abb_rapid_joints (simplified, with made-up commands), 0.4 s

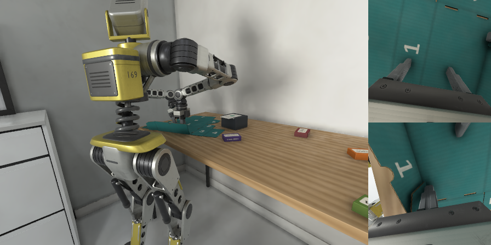R joints 76 19 -106 102 72 -74 2, 360 -29 27, 0 0 -100, 100 -8 0, 0. L joints 62 25 -81 72 83 -67 -52, 496 64 17, -3 -34 -94, -100 8 0, 89. Torso joints 424. Base. Camera -520 -507 326, 85 46 -25, 46 -89 -6
T_ROB_R: MoveAbsJ [75.8,19.2,-105.5,101.7,71.9,-73.5,1.8], v10, fine, tool0;
T_ROB_R: g_MoveTo 0.0;
T_ROB_L: MoveAbsJ [62.3,25.0,-80.7,72.0,83.1,-66.6,-52.4], v10, fine, tool0;
T_ROB_L: g_MoveTo 89.4;
Set_torso [424.3];
Set_base [0.0,0.0,0.0];

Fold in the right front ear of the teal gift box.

T_ROB_R: MoveAbsJ [82.9,22.8,-102.0,106.4,79.2,-77.6,0.3], v200, fine, tool0;
T_ROB_R: g_MoveTo 0.2;
T_ROB_L: MoveAbsJ [61.4,24.5,-81.3,71.2,82.6,-65.8,-52.8], v30, fine, tool0;
T_ROB_L: g_MoveTo 89.8;
Set_torso [423.3];
